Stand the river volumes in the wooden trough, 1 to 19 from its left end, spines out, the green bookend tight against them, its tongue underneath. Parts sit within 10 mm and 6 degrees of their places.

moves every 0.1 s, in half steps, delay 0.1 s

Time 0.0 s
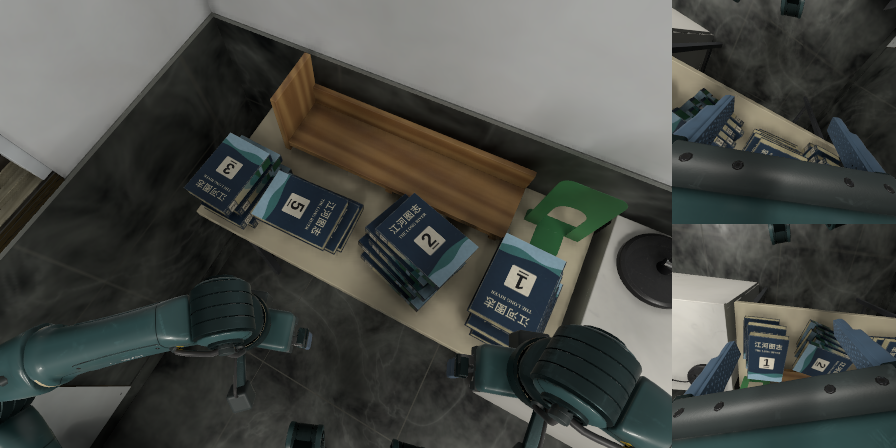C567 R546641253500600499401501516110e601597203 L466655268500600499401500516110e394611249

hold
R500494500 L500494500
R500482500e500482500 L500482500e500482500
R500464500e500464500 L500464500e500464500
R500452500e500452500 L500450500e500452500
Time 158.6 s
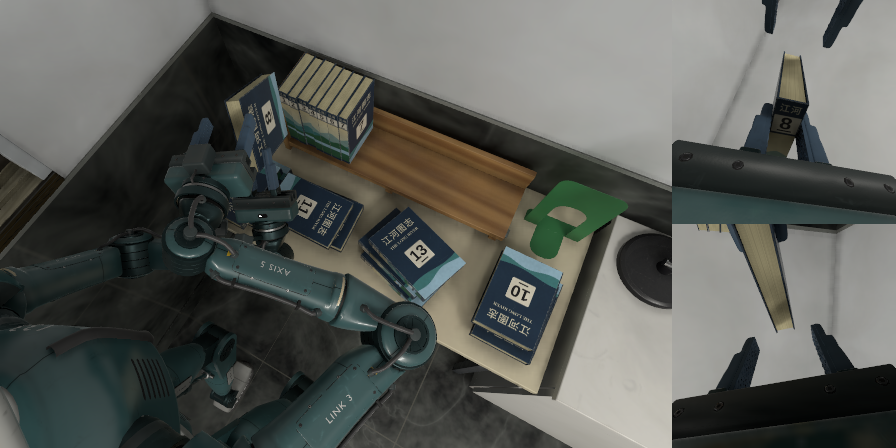C567 R456620343507516598401516505062e517639265 L459645346493432573599484494026e388684311

B500463501
B500462501
R500498500 B500461500
B500461500
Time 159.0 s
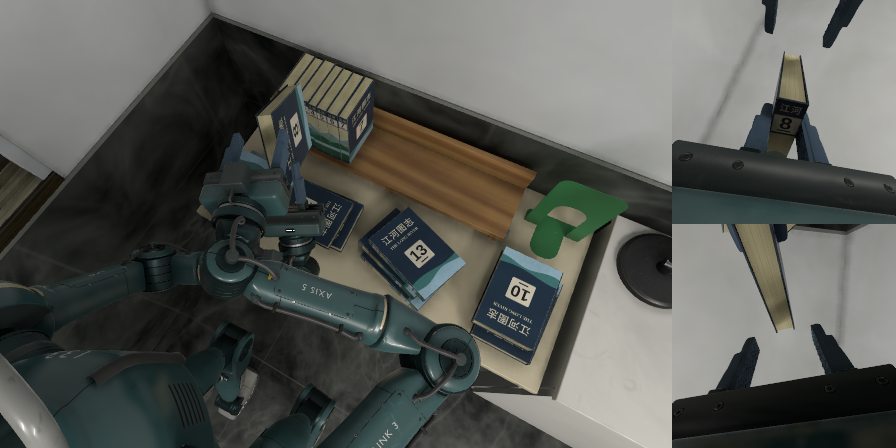C567 R469620335507516598401516505062e531639257 L473645338493432573599484494026e402684303

B500462500
B500463500
B500465500
B500467500
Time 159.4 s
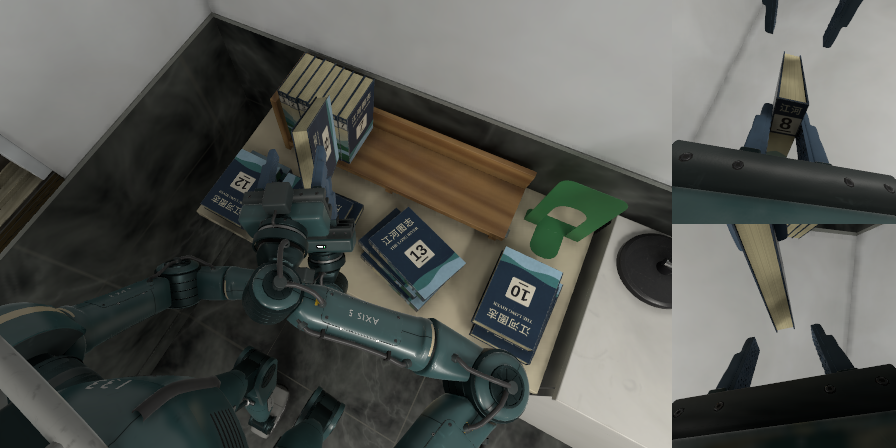C567 R483620328507516598401516505062e544639250 L486645330493432573599484494026e415684295

B500471500
B500475500
B500479501
B500483501
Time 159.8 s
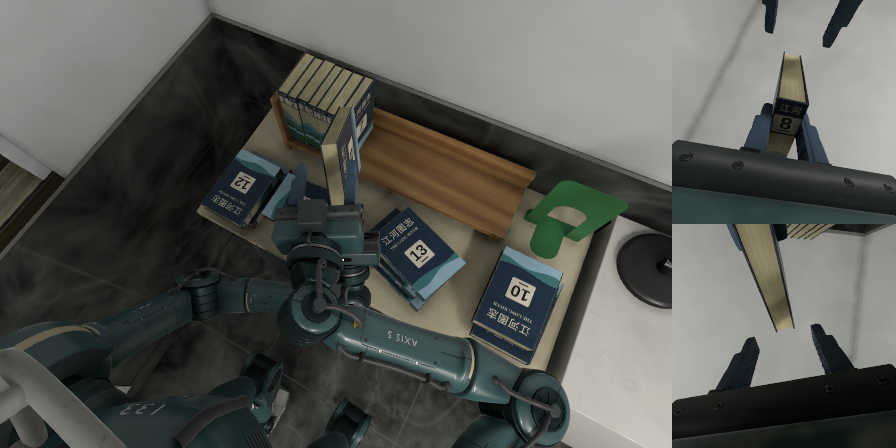C567 R491620323507516598401516505062e552639245 L495645325493432573599484494026e423684291

B500487500
B500492500
hold
hold
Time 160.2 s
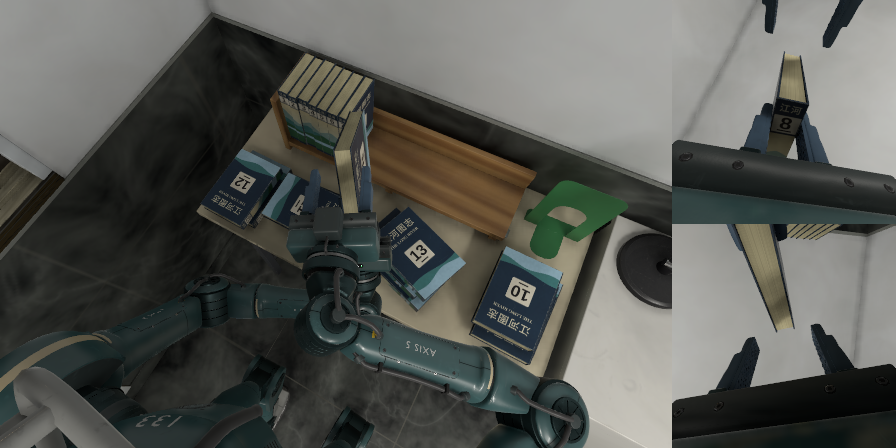C567 R496620320507516598401515505062e557639243 L499645323493432573599484495026e428684288

L502514540482510508500
L506526576463520517500
L505534594455524522500
L506532592458526520500
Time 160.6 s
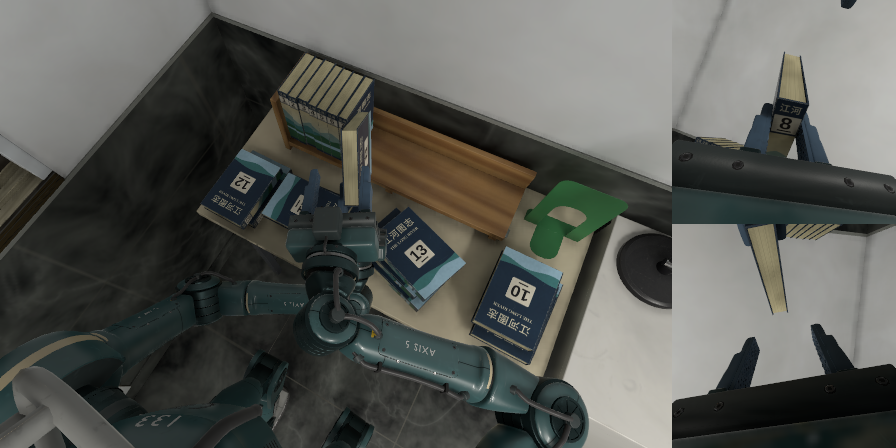C567 R495620321507516598401516505062e557639243 L500649333506447584599490487026e424685289

L506534590458526520500
R502506499499500498500 L506532590458524520500e456482536
R517542498491498479500 L505532588458524520500
R533580498483496461500 L505532586458524520500
